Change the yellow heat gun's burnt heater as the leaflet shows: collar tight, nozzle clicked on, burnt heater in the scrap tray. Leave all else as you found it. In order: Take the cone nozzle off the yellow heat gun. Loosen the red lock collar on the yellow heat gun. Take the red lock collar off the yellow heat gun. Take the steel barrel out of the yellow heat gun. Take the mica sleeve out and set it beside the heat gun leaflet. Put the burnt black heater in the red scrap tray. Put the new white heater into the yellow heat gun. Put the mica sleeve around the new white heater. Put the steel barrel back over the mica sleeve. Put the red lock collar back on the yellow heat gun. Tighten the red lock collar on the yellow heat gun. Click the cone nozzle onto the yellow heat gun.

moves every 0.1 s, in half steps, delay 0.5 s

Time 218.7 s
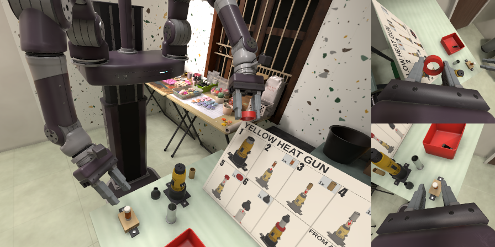C531 R468614332564573475464500407040e428504360 L553560364504569428400500494045e517478449

R525534488e519536489
R527544488e522548485
R519546491
R511544494
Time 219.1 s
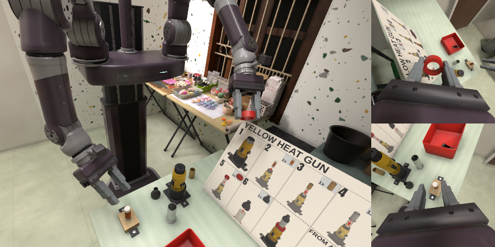C531 R468614332564573475464500407040e428504360 L553560364504569428400500494045e517478449

R506536497
R500522502
hold
hold
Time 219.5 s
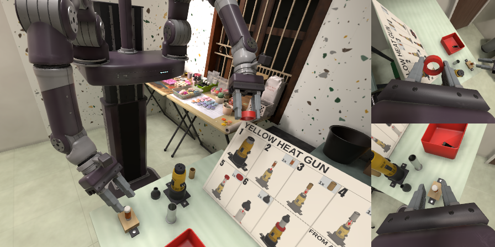C531 R472622330564573476464501407040e432513358 L553560364504569428400500494045e517477449

R500498502500500500460
hold
hold
hold
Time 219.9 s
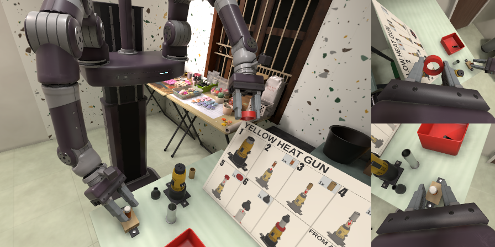C531 R474628329564573476464500407040e433518358 L553560364504569428400500494045e517477449

hold
hold
R501464504
R503430508
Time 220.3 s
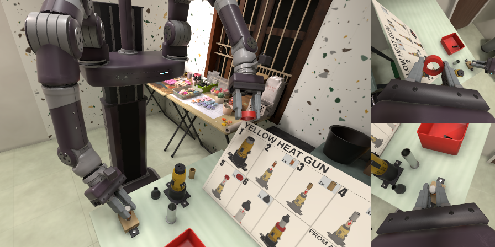C531 R474628329564573476464500407016e432518358 L553560364504569428400500494045e517477449

R513416522
R525418537
R538422553
R548426566
R555432573
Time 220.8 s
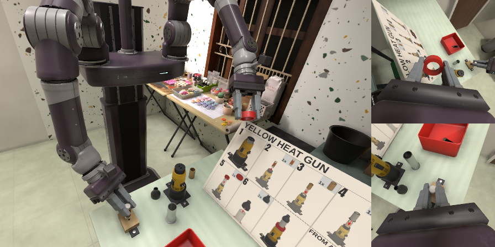C531 R474621329564573475463500407016e433511359 L553560364504569428400500494045e517477449

R557440577
R562448578
R563458576
R557472559
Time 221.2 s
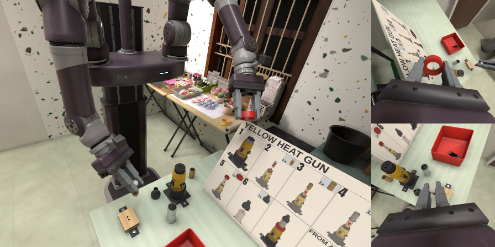C531 R479607338563573475463500407016e436499365 L553560364504569428400500494045e517477449

R545486536
R527494516
R509496507
hold
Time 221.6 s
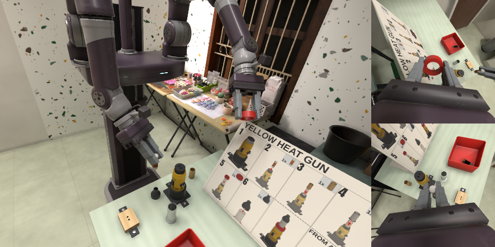C531 R492595353563573475463500407016e445486379 L553560364504569428400500494045e517477449

hold
hold
hold
hold
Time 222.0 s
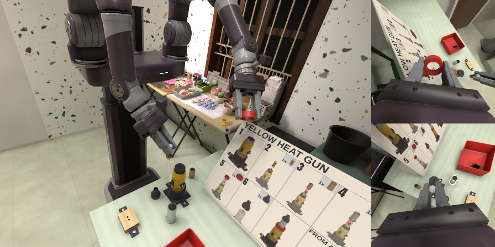C531 R500593360564573475464500407016e451483386 L553560364504569428400500494045e517477449

hold
hold
R523500491
R548502481
R548510481
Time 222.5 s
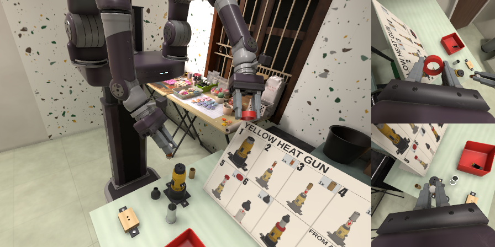C531 R500593360564573476464500407016e451483387 L553560364504569428400500494045e517477449

R534514485498500500500
R515514494
R502510500
R496510503
R498508502
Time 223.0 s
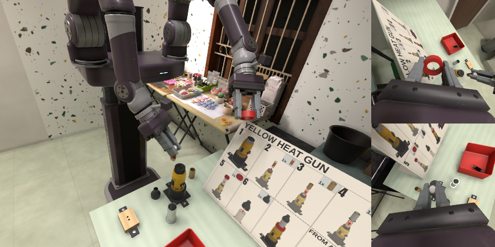C531 R505593358564573476464500407016e454484386 L553560364504569428400500494045e517477449

hold
R498500500
hold
hold
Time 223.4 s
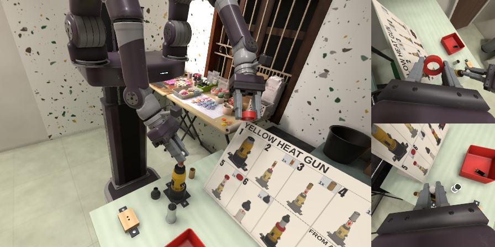C531 R509596356564573475464500407016e457488385 L553560364504569428400500494045e517477449

R498502502
R500506502
R500508502
R498506502
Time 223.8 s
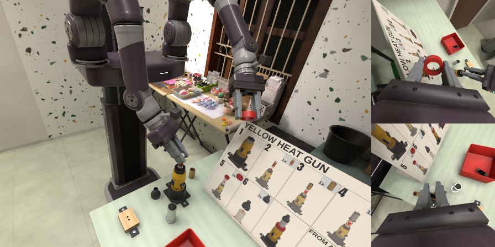C531 R509598356564573475464500407016e457489385 L553560364504569428400500494045e517477449

hold
R498506500500500502524
hold
hold
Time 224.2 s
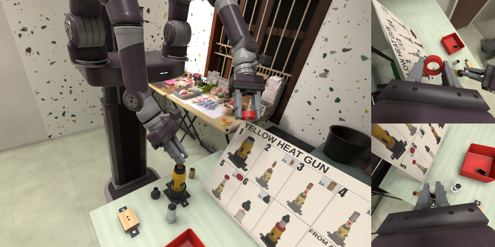C531 R509599356564573475464500407016e457490385 L553560364504569428400500494045e517477449

R498500502
hold
hold
hold
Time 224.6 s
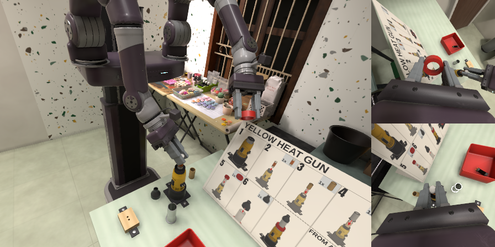C531 R509599356564573475464500407034e458491384 L553560365504569428400500494045e517478449

hold
R500462502
R501426504500498500503
R506412515500494498500
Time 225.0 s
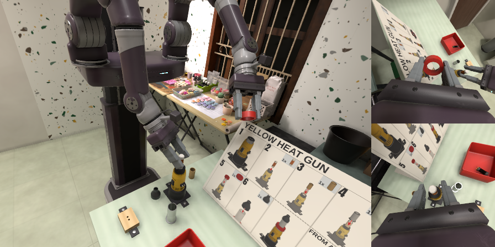C531 R509600356563573475464500407040e458491384 L553560364504569428400500494045e517477449

R512418527500490498500
R520442540500490500500
R525472549500490502500
R528506553500490500500
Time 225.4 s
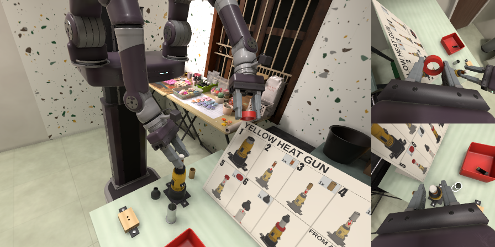C531 R509597356563573475464500407040e457489385 L553560364504569428400500494045e517477449

R526536553502490500504e535526507
R523564547502490500500
R520582540500490498500
R513596533500490498500
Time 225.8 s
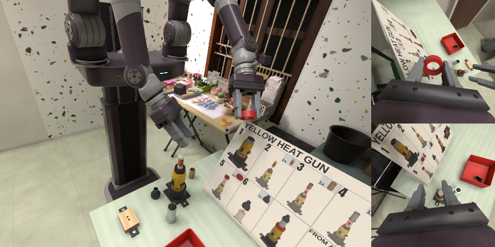C531 R512581363565573479470499405043e453475394 L553560365504569428400500494045e517477449

R508602527500490500500
R503604520500490500500
R502598512500490498500
R497580508500490498500
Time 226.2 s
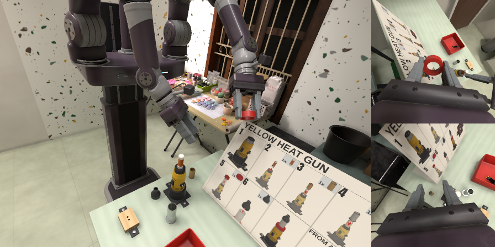C531 R518588372566573483476500403047e459480395 L553560364504569428400500494045e517477449

R497558505500490500500
R496530503
hold
hold
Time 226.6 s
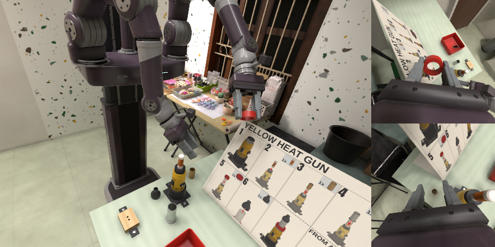C531 R520612378567573489484500401047e469505391 L553560364504569428400500494045e517477449

hold
R508522499
R516546498
R514552498
